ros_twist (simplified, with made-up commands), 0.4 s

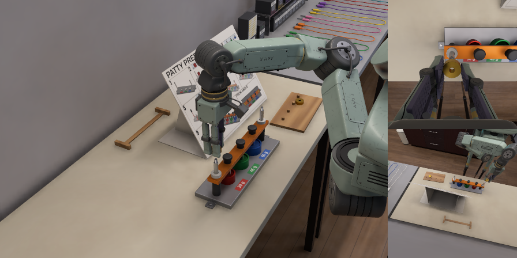R 583 11 1044, 0 -1 -100, 0 -100 1, 28. Base. Camera 109 853 1756, 44 -70 -56, -86 -51 -4

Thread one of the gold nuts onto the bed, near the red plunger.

twist: {linear: {x: 0.002, y: 0.000, z: -0.005}, angular: {x: 0.00, y: 0.00, z: 0.00}}
gripper: {position: 0.024}
cmd_vel: {linear: {x: 0.000, y: 0.000}, angular: {z: 0.000}}
